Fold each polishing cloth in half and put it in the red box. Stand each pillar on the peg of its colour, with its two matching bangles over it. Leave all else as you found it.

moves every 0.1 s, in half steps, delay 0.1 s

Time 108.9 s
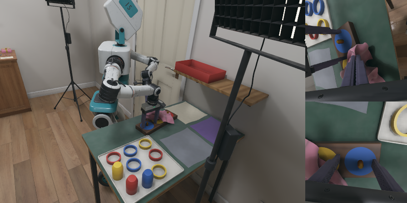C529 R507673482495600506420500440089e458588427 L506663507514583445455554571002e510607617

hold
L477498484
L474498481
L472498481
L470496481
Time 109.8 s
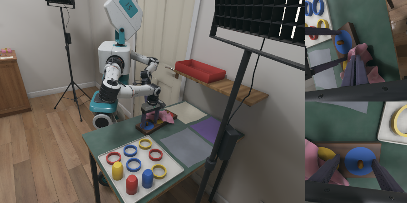C529 R507673482495600506420500440089e458588427 L505663506514583446455554571002e510607616

L469496483
L466496479
L464496479
L464496479
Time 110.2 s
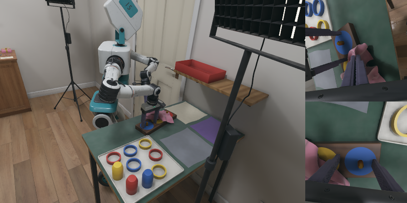C529 R507673482495600506421500439089e457588427 L504663505514583446455554571002e509607615

hold
hold
R499534492
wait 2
L468496481
L464496479
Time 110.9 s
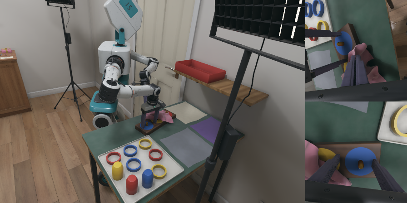C529 R507673482495600507421500439089e457588427 L503663505515583446455554571002e509607614

L460496476
L460494474
L481498486
hold
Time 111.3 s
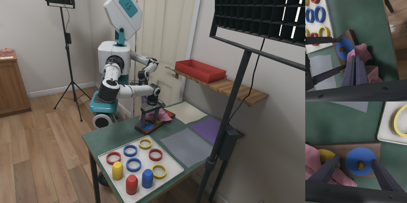C529 R506673482495600507421500439090e457588427 L499663502512582445455554571002e509608612

hold
hold
L489502489
L485502487
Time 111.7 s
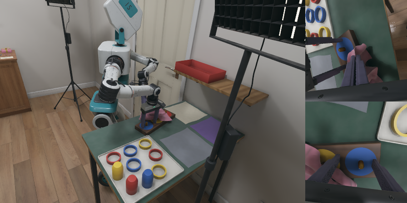C529 R506673482495600507421500439090e457588427 L499663502512582445455554571002e509608612

L483502484
L481500486
hold
hold
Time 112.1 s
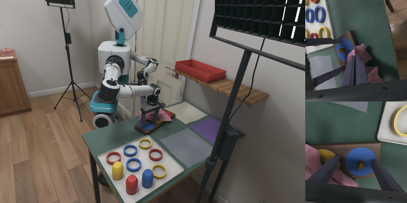C529 R506673482495600507421500439090e457588427 L498663502513582445455554571002e509608611

hold
L483500486
L481500484
L477500484
L474498481
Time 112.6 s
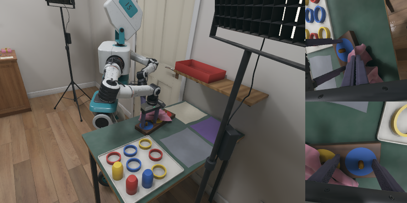C529 R506673482495600507421500439090e457588427 L498664501514583445455554571002e508608610

L474498481
L474498481
hold
hold
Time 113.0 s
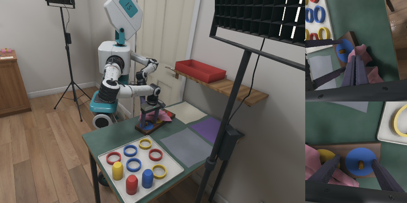C529 R506673482495600507421500439090e457588427 L497664501514583446455554571002e508608609

hold
L472496481
L468496479
L464496479
L462496478
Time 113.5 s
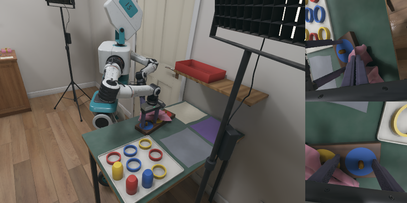C529 R506673482495600507421500439090e457588427 L497664500515583446455554571002e508608608

L464496479
hold
hold
L504504496
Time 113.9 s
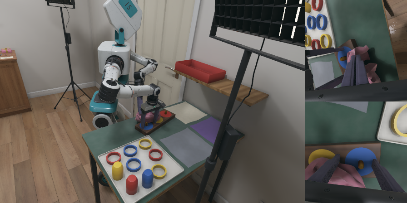C529 R506673482495600507421500439090e458588427 L491663498511582444456555571002e507609607

R499536492
hold
hold
L506494499
L508482501502496502500
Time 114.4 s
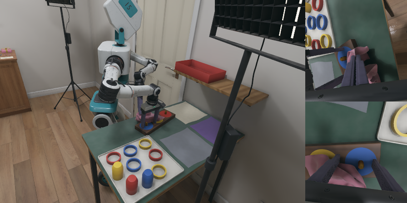C529 R506673482495600507421500439090e458588427 L492663498511582444456555571002e507609607

L508472503502494504500
L508464505502494504500
L512460505502494502500
L510460505502494502500
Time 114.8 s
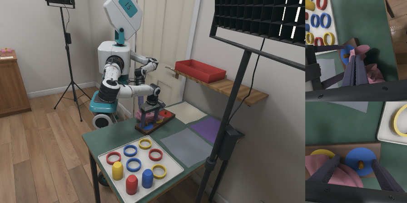C529 R506673482495600507421500439090e458588427 L493655499511582445452553569002e509605607

L510462503502494504500
L512462503502494504500
L512462505502494504500
L510460505502492504500
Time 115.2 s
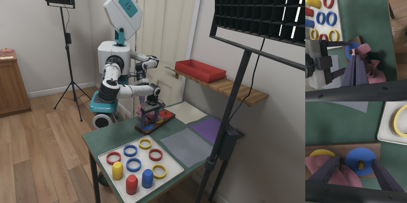C529 R506673482495600507421500439090e458588427 L494647501512583446448552568002e510602608

L510460503502492504500
L510462503502494502500
L510472501500496502500
L508482501500498502500
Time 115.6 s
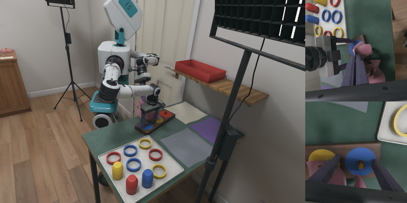C529 R506673482495600507421500439090e458588427 L496638502513584447443550565002e510597608

L504492498502498502500
hold
hold
hold
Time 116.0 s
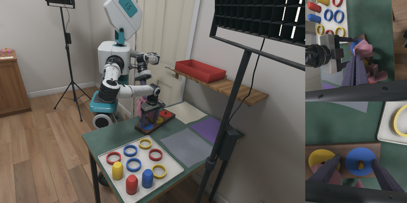C529 R506673482495600507421500439090e458588427 L496635503513584447442550564002e511596607

L504504496
hold
L506504497
L507504495
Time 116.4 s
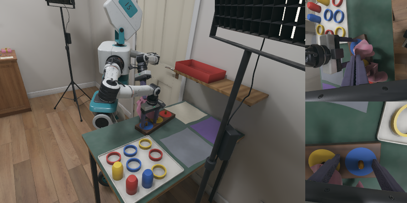C529 R506673482495600507421500439090e458588427 L496635503513584447442550564002e511596607

hold
hold
hold
hold
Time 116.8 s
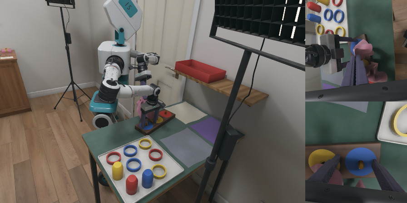C529 R506673482495600507421500439090e458588427 L497635503513584447442550564002e511596607

hold
hold
hold
hold
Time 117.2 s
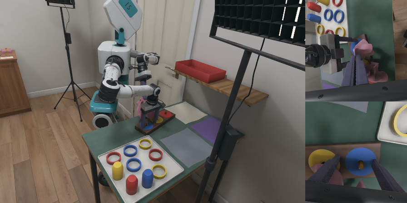C529 R506673482495600507421500439090e458588427 L497635503513584447442550564002e511596607

hold
hold
hold
hold
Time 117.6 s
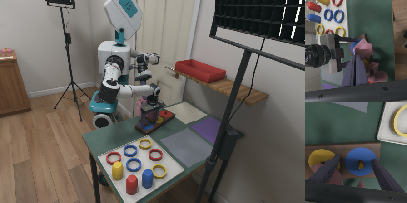C529 R506673482495600507421500439090e458588427 L497635503513584447442550564002e511596607

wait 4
L504502498500498502500
L506492503499494506500
L505480507499488508500
L505468513499480512500
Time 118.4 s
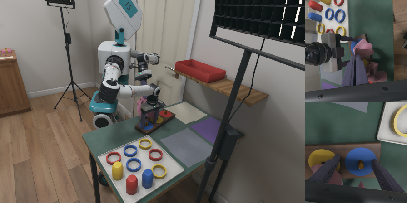C529 R506673482495600507421500439090e458588427 L497634503513584447439549562002e511596608

L507458515499476516500
L508454517498474518500
L508454519498472520500
L508454519498472520500
